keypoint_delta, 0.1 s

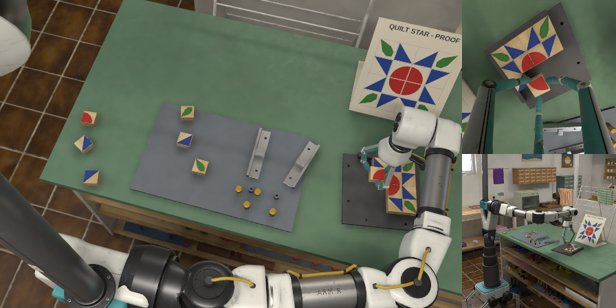R 410 1262 502, 0 100 0, -91 0 -40, 41, tips 0 -28 199, 21 12 199, -24 13 199. Base. Camera 1333, 0 91 41, 100 0 0

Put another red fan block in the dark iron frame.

R500515501485499494514499506t500513497i493495498m511489496 B500500500
